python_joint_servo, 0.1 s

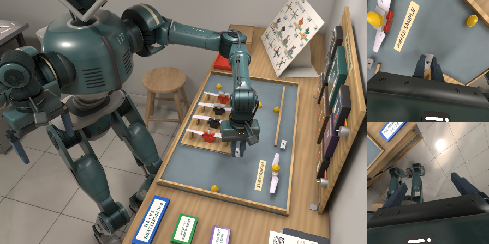R joints 131 78 -96 130 -60 110 -125, 281 -302 1059, 0 0 -100, 4 -100 0, 110. L joints 83 33 -89 84 84 -87 6, 522 161 842, 0 1 -100, -71 -71 0, 15. Torso joints 328. Base. Camera 910 -468 1589, -54 54 -65, 73 69 -3
right.servo_j([2.290, 1.357, -1.676, 2.275, -1.049, 1.914, -2.181])
right.gripper.move(0.110)
left.servo_j([1.452, 0.572, -1.559, 1.463, 1.474, -1.516, 0.107])
left.gripper.move(0.015)
torso.move(0.328)
base.move(0.000, 0.000, 0.000)

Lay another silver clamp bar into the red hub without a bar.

right.servo_j([2.289, 1.358, -1.677, 2.276, -1.050, 1.914, -2.181])
left.servo_j([1.462, 0.679, -1.517, 1.673, 1.495, -1.571, 0.636])
left.gripper.move(0.000)
